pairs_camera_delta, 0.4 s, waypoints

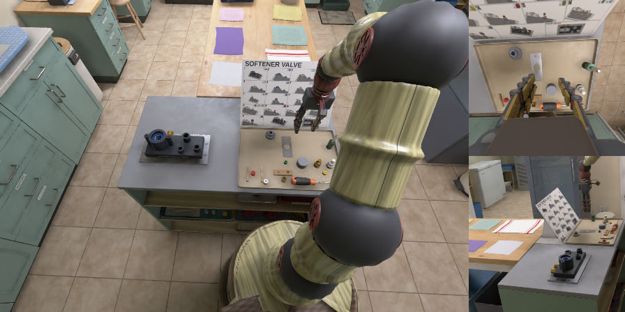R 282 -117 890, -1 52 85, 100 4 -1, 54. Camera 862, 0 -52 -86

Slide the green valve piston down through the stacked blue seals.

position x=+152 y=+15 z=+27 rotation rx=+0.0 ry=+0.6 rz=-0.4
